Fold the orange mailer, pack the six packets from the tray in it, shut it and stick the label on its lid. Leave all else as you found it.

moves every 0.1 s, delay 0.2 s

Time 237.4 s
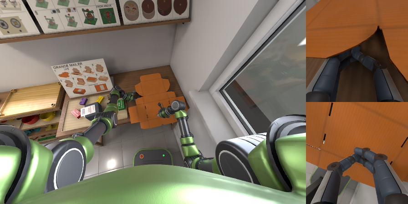C560 R517698338477586545577487563000t500502642i512502645m488502645e559656240 L472707387574545550528547416000t500497641i512498644m488498644e438638297 E498560

R489517518516502504500
R495525508
R499528503
R501527500
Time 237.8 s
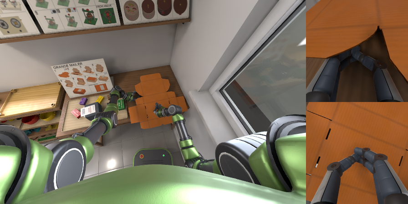C560 R511701348474570566580477556000t500502642i512502645m488502645e560656237 L472707387574545550528547416000t500497641i512498644m488498644e438638297 E498560

R501524499
Rt500514491i500486493m500486493
R501516497t500517488i500484491m500484492
hold
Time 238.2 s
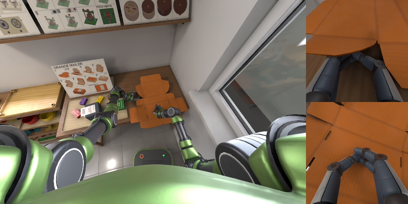C560 R511707350473568569580476555000t500502642i512502645m488502643e560656238 L472708388574545550528547416000t500497641i512498644m488497644e438638298 E498560

R501516497498500500500t500517489
Ri500484491m500484493
hold
L505500498500503499500
L510492497505509497500
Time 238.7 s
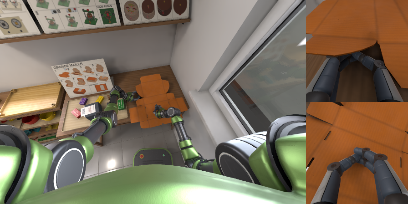C560 R511707350473567569580475555000t500503641i512501645m488502643e560656238 L472708388574545550528547416000t500497641i512498644m488497644e438637298 E498560

L514484496510515495500
L516478495513518494500
Rm500484494 L517478492515520496500
L517481487518521501500
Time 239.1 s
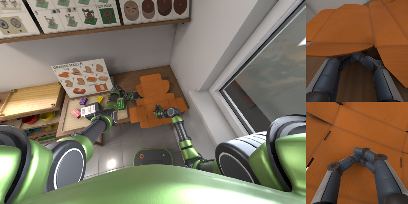C560 R511707350474567569580475555000t500503641i512501645m488502642e560656238 L475704386582538544520552417000t500497641i512499644m488498644e438636300 E498560

L515485482521521505500
L514488479522521508500
L512490479523520509500
L511491480524520509500
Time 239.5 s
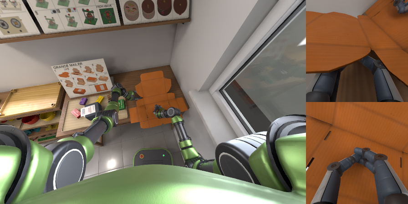C560 R511707350473567569580475555000t500503641i512501645m488502642e560656238 L480698381591530529499570429000t500497641i512498644m488498644e440637299 E498560

L510493480525519508500
L509495481526518507500
L509497481527517506500
L508499481528516505500
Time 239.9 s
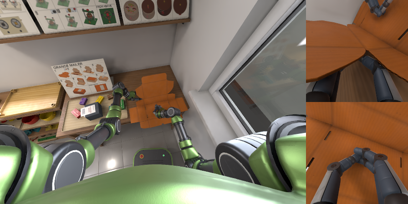C560 R511707350473567569580475555000t500503641i512501645m488502642e559656238 L484695374593533516477587455000t500497641i512498644m488498644e443643290 E498560

L508501479528516504500
L508504476528514504500
L506506477523510504500
L501506486511505505500
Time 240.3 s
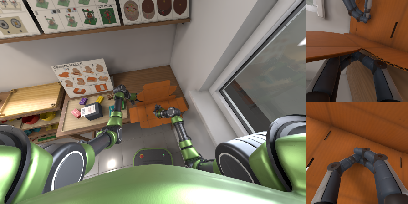C560 R511707350473567569580475555000t500503641i512501645m488502643e559656238 L487694368593534509466594493000t500497641i512498644m488498644e445648280 E498560

L493506496499499505500
L483506505490494505500
L475508507485490504500
L469509505484487503500
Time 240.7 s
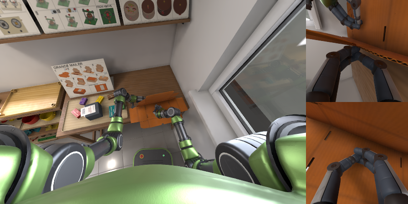C560 R511707350473567569580475555000t500503641i512501645m488502643e559656238 L486696364592539509461592505000t500497641i512498644m488498644e446652272 E498560

L468510499485486502500
L473510490488486501500
L485507483491488501500
L503501478497494501500
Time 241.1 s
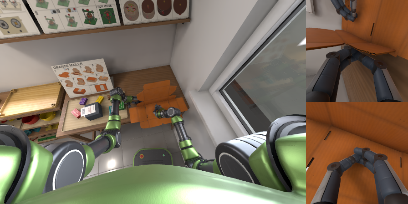C560 R511707350473567569580475555000t500503641i512501645m488502643e559656238 L475700365588544516459589482000t500497641i512498644m488498644e444651275 E498560

L519496476503500502500
L528495477506503503500
L531497482507503504500
L533501493508502505500i500515492
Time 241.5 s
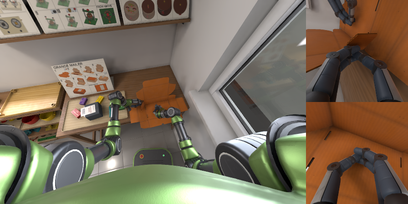C560 R511707350473567569580475555000t500503641i512501645m488502643e560656238 L477700357586546520459588477000t500497641i512499644m488498644e445653266 E498560

L532504504507500506500
L528506511504496506500
L521505513501494505500
L511504509500495503500
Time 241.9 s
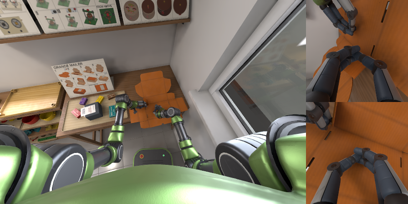C560 R511707350473567569580475555000t500503641i512501645m488502643e559656238 L488700355583550523452587485000t500497641i512499644m488498644e447655259 E498560

R501512496 L502500501501497503500
R501505496 L493495488505497505500
R501496496 L487489478508497508500
R501488497 L484487471510496510500
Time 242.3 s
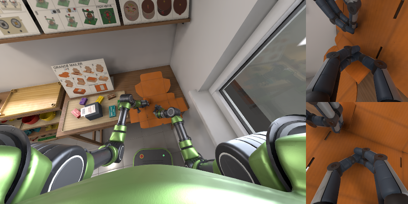C560 R511706350473567569580476555000t500503641i512501645m488502643e559656238 L491701357579554529449584483000t500497641i512499644m488498644e449655259 E498560

R501483498 L486487473509496509500
R501486498t500516490 L491491482506498506500
Rt500515490i500485492m500485492
Ri500486492m500486492
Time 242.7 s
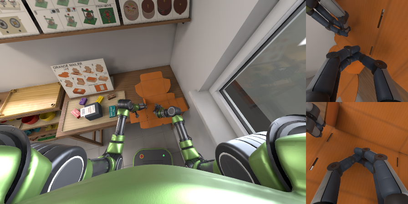C560 R511702349473569568580477555000t500503641i512501645m488501644e559656236 L486697347571558539440580490000t500497641i512499644m488498644e447656243 E498560

hold
R500500500
Ri500485492m500485492
Rt500516490
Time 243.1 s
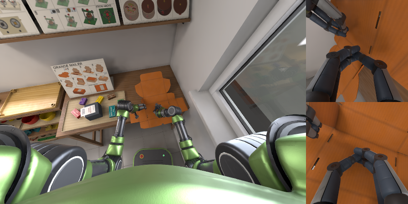C560 R511702348473569568580477555000t500502641i512501645m488501644e560656236 L485696347571559539439579491000t500497641i512499644m488498644e447656241 E498560

R499499498
Rt500515490i500486492m500486492
Rt500515491m500486493
Rt500515490m500486492
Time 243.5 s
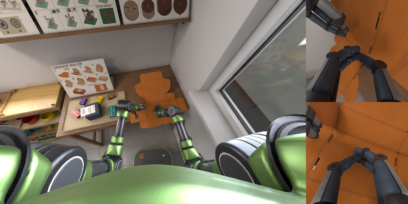C560 R511702349473569568580477555000t500502641i512501645m488501644e560656236 L485696347571559539439579491000t500497641i512499644m488498644e447656241 E498560

hold
Rt500515491i500486493m500486493
Rt500515490i500486492m500486492
hold
Rt500514491i500486493m500486493
Rt500515490i500486492m500486492
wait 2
Ri500485492
Rt500516490m500485492
hold
Rt500515490i500486492m500486492
Rt500515491m500486493
Rt500515490m500486492
hold
Rt500515491i500486493
Rt500515490i500485492
Ri500486492
Rt500515491i500486493m500486493
Rt500515490i500486492
Rt500515491i500486493
Rt500513492i500487493m500487493
Ri500488493m500488493
Rt500512493i500488494m500488494
Rt500513492i500488493m500488493
hold
Ri500488494m500488494
Rt500514491i500487493m500487493
hold
Rt500513491
hold
Rt500514491
Rt500517489i500484491m500484491
R503499498496505499500t500514491i500488493m500488493 L502500490503499504500
R511499494487517498500t500489504i500511503m500511503 L507499469511499515500
R518497491479527497500t500457508i500543506m500543506 L511498449518499525500
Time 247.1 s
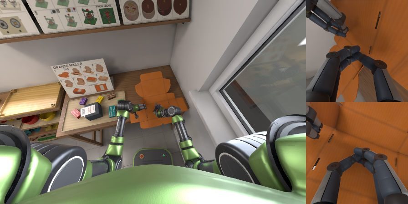C560 R511702348474569567580477555000t500502641i512501645m488501644e560656236 L485697347570559539439579491000t500497641i512499644m488498644e447656241 E498560

R520496488476532497500t500442506i500559502m500559502 L512495440522499529500
R518496488476532496500t500444501i500551499m500551499 L511495442522499528500
R516496489476531496500t500466496i500531496m500531496 L511497448521500527500
R514495491477530497500 L512500452520500526500
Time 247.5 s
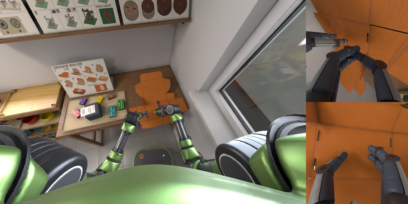C560 R517701345496585553594485532068t500459649i512544650m488544650e559656238 L488696330551568554419558504000t500497641i512499644m488498644e440655224 E498560

R514494490477530497500 L516504455519500525500
R514493489475532496500 L524513456518499523500
R514491488473535496500t500499500 L532524459516499521500
R514490489471537496500 L536532463515499519500
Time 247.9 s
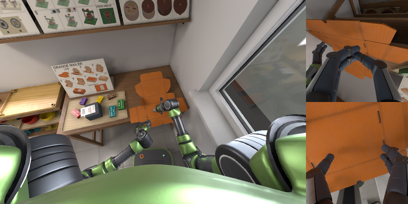C560 R524700341515596524599485499112t500435646i512564647m488564647e558656244 L493697313528565570405526514000t500497641i512499644m488498644e423651223 E498560

R513489490471537496500 L534539472512499516500
R511488491471537496500 L527548486509499509500
R509488492472537495500 L518547501505500504500
R507489495472536495500 L507532514
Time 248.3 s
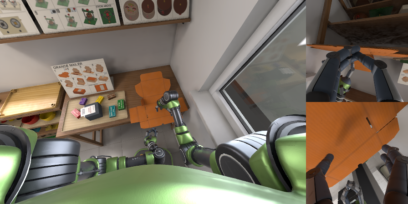C560 R528697336520596481589474462113t500435646i512564647m488564647e554656256 L504708301514555582401502515000t500497641i512499644m488498644e429655238 E498560

R505496497475531496500 L500514520
R503510498485520498500 L497503520
R502521498 L497499515
R501525498499502500500 L498498508
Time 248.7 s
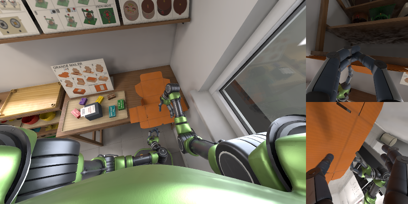C560 R531694334509583444566453441113t500435646i512564647m488564647e553653269 L507719306513553584401500515000t500497641i512499644m488498644e439656239 E498560

R500520498 L500494502
R500512498 L503484500
L504474501498496496500
Rt500494499 L500468505493489489500
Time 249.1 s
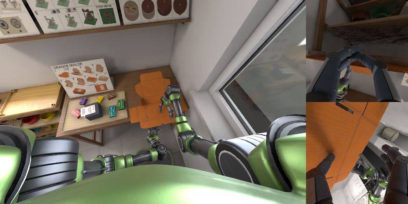C560 R530700335505582443564453439109t500438646i512564647m488564647e553653271 L506718310513553584401500515000t500497641i512499644m488498644e439656240 E498560

Rt500493499 L496466509489480482500
Rt500491499 L492467513486474477500
L491471517485470474500
Rt500490498 L489476520486469472500
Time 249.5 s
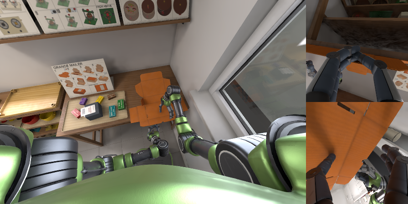C560 R530700335504583444565456438108t500439646i512564647m488564647e553653270 L506707311508559580401515499000t500497641i512499644m488498645e438656239 E498560

Rt500490498 L489481522489468472500
Rt500489497 L488486523491467471500
Rt500489497 L489490520494470475500
R501509497t500488497 L493495514497480484500
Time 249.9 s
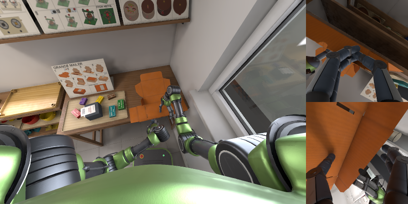C560 R530700335504583445565456438109t500438647i512564647m488564647e553653270 L502699318502570571419543459000t500497641i512499644m488498644e442656239 E498560

Rt500487497
Rt500487497
Rt500486496 L499500502
hold
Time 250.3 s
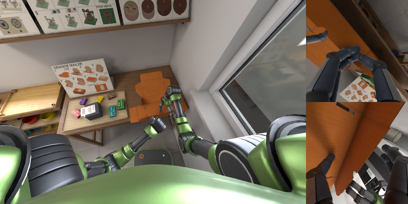C560 R530700335504583445565456438110t500438647i512564647m488564647e553653270 L500698322500573568439554442000t500497641i512499644m488499644e445657240 E498560

Ri500490501m500490501
Ri500480503m500480503
Ri500480502m500480502
Ri500480501m500480501
Ri500480499m500480499
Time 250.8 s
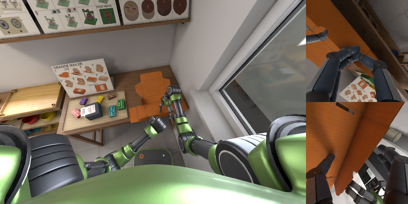C560 R531700335504583445565456438098t500437646i512552649m488552649e553653270 L500698322500573568440554442000t500497641i512499644m488499644e445657240 E498560

Ri500480498m500480498
Ri500482498m500482498
Ri500488498m500488498
hold
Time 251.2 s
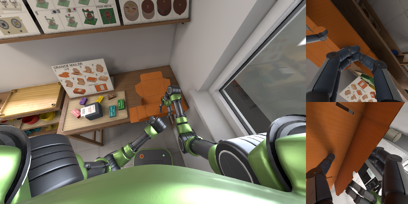C560 R531700335504583445565456438075t500437646i512529648m488529648e553653270 L500698322500573568440554442000t500497641i512499644m488499644e445657240 E498560

hold
L496503497500490494500
L492506492500480488500t500490493i500510495m500509495
L489508488500473484500t500506501i500496500m500495500
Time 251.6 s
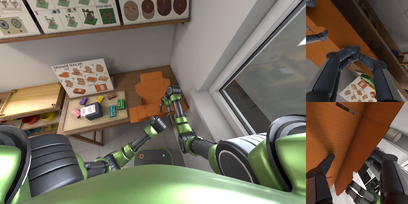C560 R531700335504583445565456438066t500437646i512520647m488520647e553653270 L500698322499573568440554441000t500497641i512499644m488499644e445657240 E498560

L489508487500472482500t500520504i500483502m500483502
Ri500498500 L490507487499472482500t500521504i500483502m500483502
Ri500497500 L491506488499472482500t500520504i500484502m500485502
Ri500496499 L490506490500472482500i500492501
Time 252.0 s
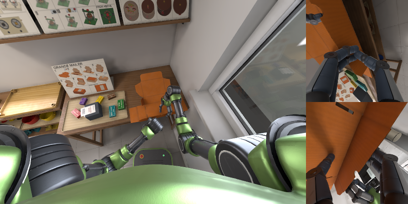C560 R531700335504583445565456438066t500437646i512521647m488520647e553653270 L496700317492574567473563427000t500507643i512491645m488491645e441656237 E498560

Ri500494499 L488506491500474484500
Ri500493498 L479508492501482489500
L471510494502492495500
L468510501503498499500
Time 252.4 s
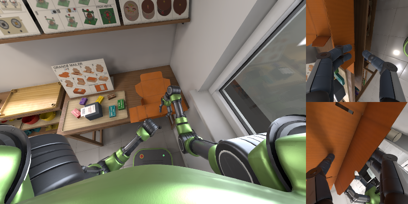C560 R531700335504583445565456438066t500437646i512520647m488520647e553653270 L492702313486576563512565425024t500521645i512480646m488480646e437656233 E498560

L471508510
L481504522
L492500530498500500500
L508495531492500498500
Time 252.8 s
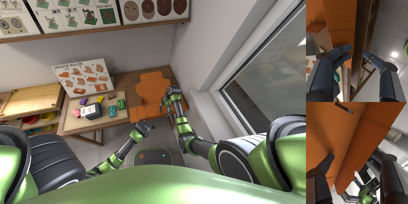C560 R531700335504583445565456438066t500436646i512519646m488520647e554653270 L482705314485575565517566427025t500522645i512480647m488480646e433654225 E498560

Ri500503500 L520491528487500497500
Ri500505501 L529489522486500497500
Ri500506501 L532490516487500497500
L533492512489500498500i500498500
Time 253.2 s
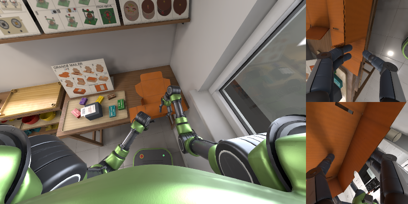C560 R531700335504583445565456438066t500437646i512519646m488520647e554653270 L485703324487581557519558421024t500522645i512481646m488480646e441656233 E498560

Ri500500501 L531493509491500498500i500498500
Ri500495499 L526494508494500498500
L517495505496500497500
L505491502500500496500t500495498i500504499m500502499
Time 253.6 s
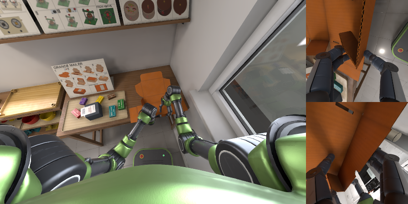C560 R531700335504583445565456438068t500437646i512524648m488520647e553653270 L496701327489588546520547414027t500524646i512478647m488480646e450656246 E498560

L494484499505501497500t500492498i500507499m500505499
L479477495512509503500t500491497i500508498m500505499
L467475490517520511500t500491497m500504499
L458483485517530524500t500492498i500503499
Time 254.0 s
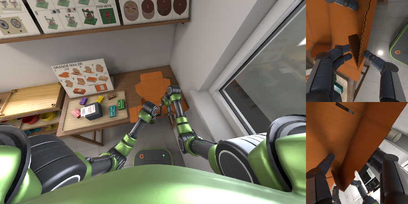C560 R530700335504583445565456438067t500437646i512521647m488520647e553653270 L497697328492588548521548415024t500523645i512481646m488483645e451656248 E498560

L456494482514536534500t500502501i500495501m500495501
L458508479509538542500
L460517477505537546500m500495502
Ri500498500 L461521477504534548500i500498501m500498501
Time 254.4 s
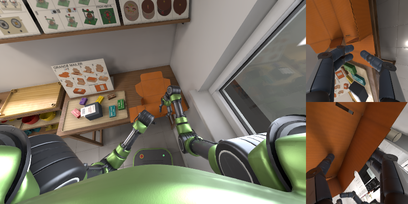C560 R531700335504583445565456438067t500436646i512520647m488520647e553653270 L483691323490574567474563427018t500518644i512483646m488483645e442656235 E498560

Ri500497500 L462521478504533547500
Ri500496500 L463521479506534545500
Ri500495499 L465522481506534541500
L470532486506527531500
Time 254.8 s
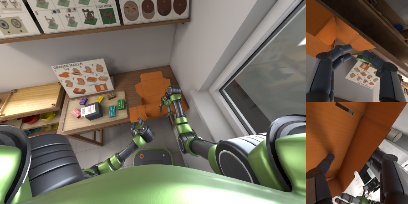C560 R531700335504583445565456438067t500436646i512521647m488520647e553653270 L469698315482562577417533454025t500522645i512480647m488480647e429653227 E498560

L476542492504518520500
L482547500502509510500
L487543507
L491528517
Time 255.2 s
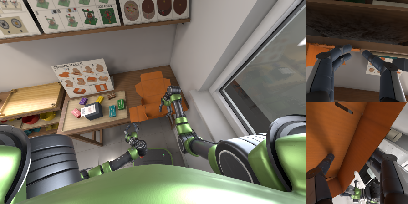C560 R531700335504583445564456438067t500436646i512520647m488520647e554653270 L459710310488550586401502485025t500522645i512480647m488480647e417649223 E498560

L493513524
L495503520
hold
hold
